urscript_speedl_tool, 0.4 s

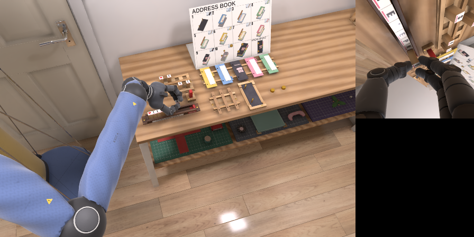R -20 969 653, 60 76 26, 7 -37 92, 8, tips 0 -16 175, 15 17 178, -15 12 176. Base. Camera 1067, -1 86 51, 100 2 0

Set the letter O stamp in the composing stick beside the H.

speedl(in_tool([0.039, -0.027, 0.047, 0.00, 0.00, 0.02]), a=5)
rq_move(255)
set_thumb([0.000, 0.000, 0.000])
set_index([0.000, 0.000, 0.000])
set_middle([0.000, 0.000, 0.000])
set_base([0.000, 0.000, 0.000])
